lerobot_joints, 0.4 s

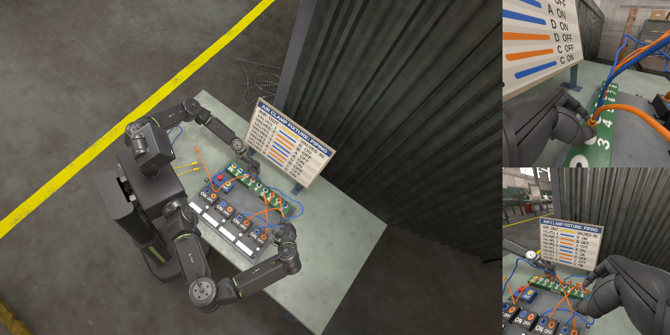R joints 40 114 -33 98 -28 70 167, 371 -419 438, -15 55 -82, 97 26 0, 14, tips 13 21 105, 12 58 106, 5 37 63, -8 33 55, -18 33 50. L joints 71 21 -106 76 135 -14 -5, 517 -85 81, -37 -63 -69, -86 51 0, 2, tips 13 -29 104, 14 -50 105, 6 -38 53, -8 -36 47, -18 -35 43. Torso joints 847. Base. Camera 22 -568 1652, 30 31 -90, 85 -52 10
{"right_j1.pos": 39.8, "right_j2.pos": 114.1, "right_j3.pos": -32.8, "right_j4.pos": 98.3, "right_j5.pos": -28.1, "right_j6.pos": 70.4, "right_j7.pos": 166.6, "right_grip.pos": 18, "right_thumb_x.pos": 12.9, "right_thumb_y.pos": 20.7, "right_thumb_z.pos": 104.6, "right_index_x.pos": 12.4, "right_index_y.pos": 58.3, "right_index_z.pos": 105.8, "right_middle_x.pos": 5.4, "right_middle_y.pos": 36.7, "right_middle_z.pos": 62.6, "right_ring_x.pos": -8.3, "right_ring_y.pos": 33.4, "right_ring_z.pos": 55.0, "right_little_x.pos": -17.8, "right_little_y.pos": 32.6, "right_little_z.pos": 50.1, "left_j1.pos": 70.7, "left_j2.pos": 20.9, "left_j3.pos": -106.3, "left_j4.pos": 75.5, "left_j5.pos": 135.2, "left_j6.pos": -14.0, "left_j7.pos": -5.3, "left_grip.pos": 3, "left_thumb_x.pos": 12.7, "left_thumb_y.pos": -29.2, "left_thumb_z.pos": 103.9, "left_index_x.pos": 14.4, "left_index_y.pos": -50.0, "left_index_z.pos": 104.9, "left_middle_x.pos": 5.6, "left_middle_y.pos": -37.7, "left_middle_z.pos": 53.0, "left_ring_x.pos": -8.2, "left_ring_y.pos": -36.3, "left_ring_z.pos": 46.9, "left_little_x.pos": -18.4, "left_little_y.pos": -35.2, "left_little_z.pos": 42.8, "t1.pos": 846.6, "forward.pos": 0.0, "left.pos": 0.0, "turn_left.pos": 0.0}

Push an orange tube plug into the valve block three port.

{"right_j1.pos": 39.9, "right_j2.pos": 114.1, "right_j3.pos": -32.9, "right_j4.pos": 98.4, "right_j5.pos": -28.1, "right_j6.pos": 70.4, "right_j7.pos": 166.6, "right_grip.pos": 18, "right_thumb_x.pos": 12.9, "right_thumb_y.pos": 20.8, "right_thumb_z.pos": 104.6, "right_index_x.pos": 12.0, "right_index_y.pos": 57.8, "right_index_z.pos": 105.7, "right_middle_x.pos": 5.3, "right_middle_y.pos": 36.8, "right_middle_z.pos": 62.8, "right_ring_x.pos": -8.4, "right_ring_y.pos": 33.5, "right_ring_z.pos": 54.4, "right_little_x.pos": -17.6, "right_little_y.pos": 32.7, "right_little_z.pos": 50.1, "left_j1.pos": 71.3, "left_j2.pos": 21.1, "left_j3.pos": -106.7, "left_j4.pos": 76.0, "left_j5.pos": 135.2, "left_j6.pos": -13.8, "left_j7.pos": -4.7, "left_grip.pos": 0, "left_thumb_x.pos": 17.4, "left_thumb_y.pos": -55.3, "left_thumb_z.pos": 91.9, "left_index_x.pos": 18.0, "left_index_y.pos": -26.1, "left_index_z.pos": 92.6, "left_middle_x.pos": 5.6, "left_middle_y.pos": -37.2, "left_middle_z.pos": 53.3, "left_ring_x.pos": -8.3, "left_ring_y.pos": -36.0, "left_ring_z.pos": 47.1, "left_little_x.pos": -17.9, "left_little_y.pos": -34.3, "left_little_z.pos": 43.5, "t1.pos": 846.7, "forward.pos": 0.1, "left.pos": 0.0, "turn_left.pos": 0.0}
